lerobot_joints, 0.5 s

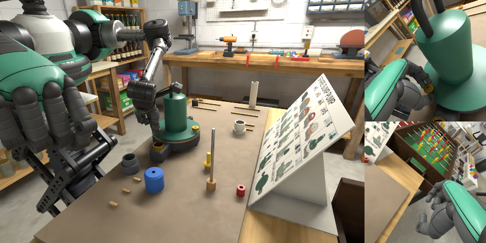R joints 86 73 -62 100 78 -75 22, 535 -361 1124, 0 1 -100, 100 7 0, 14, tips 18 26 107, 17 68 108, 7 43 74, -10 41 66, -22 39 60. L joints 96 9 -112 85 105 -110 -151, 389 72 911, 6 17 -98, 66 -75 -8, 19, tips 15 -25 125, 24 -61 126, 6 -58 126, -10 -40 66, -22 -39 59. Torso joints 290. Base. Camera 753 -484 1254, -38 82 -43, 91 41 -3
{"right_j1.pos": 85.9, "right_j2.pos": 73.3, "right_j3.pos": -62.2, "right_j4.pos": 99.9, "right_j5.pos": 77.7, "right_j6.pos": -75.2, "right_j7.pos": 21.7, "right_grip.pos": 15, "right_thumb_x.pos": 17.6, "right_thumb_y.pos": 26.4, "right_thumb_z.pos": 106.6, "right_index_x.pos": 17.5, "right_index_y.pos": 67.7, "right_index_z.pos": 107.9, "right_middle_x.pos": 6.5, "right_middle_y.pos": 43.3, "right_middle_z.pos": 74.5, "right_ring_x.pos": -10.0, "right_ring_y.pos": 40.6, "right_ring_z.pos": 66.0, "right_little_x.pos": -21.7, "right_little_y.pos": 38.7, "right_little_z.pos": 59.7, "left_j1.pos": 96.4, "left_j2.pos": 9.1, "left_j3.pos": -112.0, "left_j4.pos": 85.1, "left_j5.pos": 105.1, "left_j6.pos": -109.7, "left_j7.pos": -151.3, "left_grip.pos": 20, "left_thumb_x.pos": 15.0, "left_thumb_y.pos": -25.3, "left_thumb_z.pos": 124.7, "left_index_x.pos": 24.0, "left_index_y.pos": -61.2, "left_index_z.pos": 126.4, "left_middle_x.pos": 5.9, "left_middle_y.pos": -57.8, "left_middle_z.pos": 125.9, "left_ring_x.pos": -9.7, "left_ring_y.pos": -39.8, "left_ring_z.pos": 65.5, "left_little_x.pos": -21.5, "left_little_y.pos": -38.7, "left_little_z.pos": 59.2, "t1.pos": 290.2, "forward.pos": 0.0, "left.pos": 0.0, "turn_left.pos": 0.0}

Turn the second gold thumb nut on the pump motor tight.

{"right_j1.pos": 85.9, "right_j2.pos": 73.3, "right_j3.pos": -62.2, "right_j4.pos": 99.9, "right_j5.pos": 77.7, "right_j6.pos": -75.2, "right_j7.pos": 21.7, "right_grip.pos": 15, "right_thumb_x.pos": 17.6, "right_thumb_y.pos": 26.5, "right_thumb_z.pos": 106.6, "right_index_x.pos": 17.6, "right_index_y.pos": 67.5, "right_index_z.pos": 107.9, "right_middle_x.pos": 6.5, "right_middle_y.pos": 43.3, "right_middle_z.pos": 73.7, "right_ring_x.pos": -10.0, "right_ring_y.pos": 40.4, "right_ring_z.pos": 65.5, "right_little_x.pos": -21.5, "right_little_y.pos": 38.6, "right_little_z.pos": 59.7, "left_j1.pos": 99.3, "left_j2.pos": 8.9, "left_j3.pos": -114.3, "left_j4.pos": 95.1, "left_j5.pos": 94.0, "left_j6.pos": -109.0, "left_j7.pos": -164.9, "left_grip.pos": 0, "left_thumb_x.pos": 16.7, "left_thumb_y.pos": -49.0, "left_thumb_z.pos": 117.0, "left_index_x.pos": 21.3, "left_index_y.pos": -45.2, "left_index_z.pos": 121.0, "left_middle_x.pos": 5.3, "left_middle_y.pos": -49.2, "left_middle_z.pos": 120.7, "left_ring_x.pos": -9.7, "left_ring_y.pos": -39.8, "left_ring_z.pos": 60.9, "left_little_x.pos": -20.4, "left_little_y.pos": -39.9, "left_little_z.pos": 55.8, "t1.pos": 290.2, "forward.pos": 0.0, "left.pos": 0.1, "turn_left.pos": 0.0}
